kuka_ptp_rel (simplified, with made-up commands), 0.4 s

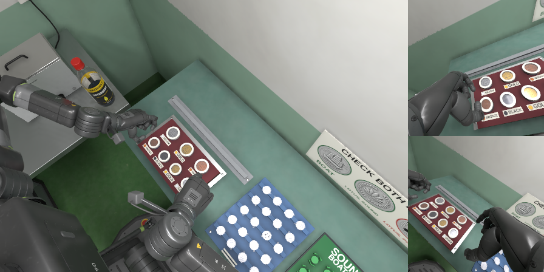R joints 69 32 -62 138 50 -96 81, 348 -21 182, -6 24 -97, 97 24 0, 48, tips 15 4 124, 15 89 124, 6 44 75, -10 40 66, -22 39 60. L joints 97 80 -116 139 36 -56 92, 371 253 83, 4 -24 -97, -99 -17 0, 14, tips 17 -26 106, 17 -68 108, 6 -44 74, -10 -40 66, -22 -39 60. Torso joints 279. Base. Camera 337 -203 911, 19 35 -92, 76 -64 -9

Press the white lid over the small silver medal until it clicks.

R: PTP_REL {A1 -1.82, A2 3.44, A3 0.59, A4 1.69, A5 -0.22, A6 1.70, A7 -1.24}
R: GRIP(47.7)
L: PTP_REL {A1 -0.01, A2 0.12, A3 -0.03, A4 -0.07, A5 0.02, A6 0.16, A7 -0.11}
L: GRIP(14.9)
